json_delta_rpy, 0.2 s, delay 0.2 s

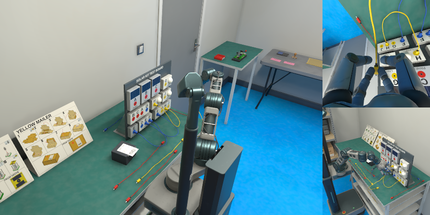R 375 -591 293, 60 -23 -77, 76 45 46, 28, tips 0 -28 157, 28 0 158, 0 18 159, -18 0 159. Base. Camera -444 914 1214, 49 -69 -53, -80 -60 4

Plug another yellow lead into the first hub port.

{"arm": {"position": {"x": 15.0, "y": 9.2, "z": -44.1}, "rotation": {"roll": 1.0, "pitch": 1.9, "yaw": 2.5}, "grip": 0.08}}
